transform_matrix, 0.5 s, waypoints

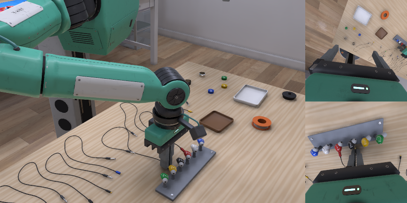R 436 -457 16, 0 0 -100, -37 -93 0, 4. L 501 -12 336, 0 0 -100, 0 -100 0, 110. Camera 572 -994 525, -26 81 -52, 95 31 0
right matrix: 0.928 -0.372 -0.004 0.436 -0.372 -0.928 0.002 -0.457 -0.005 0.000 -1.000 0.016; gripper: 0.004
left matrix: 1.000 0.000 -0.002 0.501 0.000 -1.000 0.002 -0.012 -0.002 -0.002 -1.000 0.336; gripper: 0.110

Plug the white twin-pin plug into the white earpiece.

right matrix: 0.898 -0.349 -0.268 0.443 -0.335 -0.937 0.098 -0.441 -0.286 0.002 -0.958 0.072; gripper: 0.000
left matrix: 1.000 0.000 -0.001 0.501 0.000 -1.000 0.001 -0.012 -0.001 -0.001 -1.000 0.336
